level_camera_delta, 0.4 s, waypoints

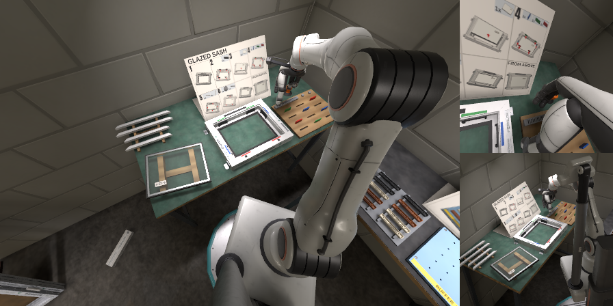R 247 596 664, -5 99 -16, 20 17 97, 86, tips 21 14 177, 33 119 178, 9 122 178, -14 57 93, -30 56 85. Base. Camera 698, 0 87 48, 100 0 0

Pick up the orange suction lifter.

R559501582506559496479t500507500i500489500m500487500r500500500l500500499 B500500500
